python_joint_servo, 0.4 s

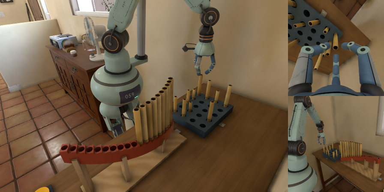R joints -37 19 113 -6 43 -59, 344 263 177, -1 -1 -100, -17 99 -1, 34, tips 0 -25 146, 22 13 146, -22 13 146. Torso joints 287. Base. Camera 780 -421 520, -69 50 -52, 62 79 -7
arm.servo_j([-0.643, 0.333, 1.966, -0.113, 0.755, -1.022])
arm.gripper.move(0.034)
arm.move_thumb(0.000, -0.025, 0.146)
arm.move_index(0.022, 0.013, 0.146)
arm.move_middle(-0.022, 0.013, 0.146)
torso.move(0.287)
base.move(0.000, 0.000, 0.000)

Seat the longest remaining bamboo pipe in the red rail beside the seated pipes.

arm.servo_j([-0.638, 0.386, 1.981, -0.121, 0.686, -1.015])
arm.gripper.move(0.035)
arm.move_middle(-0.022, 0.012, 0.146)
